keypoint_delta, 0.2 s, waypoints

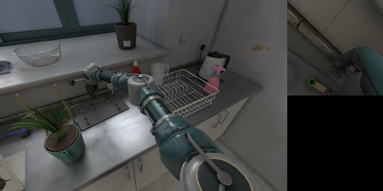R -325 518 612, 6 100 -7, -61 10 79, 28, tips 15 26 124, 24 68 126, 6 68 125, -10 40 66, -21 39 60. Base. Head -48 40. Camera 589, 0 65 76, 100 0 0

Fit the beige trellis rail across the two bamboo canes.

R510535500497500503503500497t500500500i500500500m500501501r500500500l500500500 B500501500 E500500
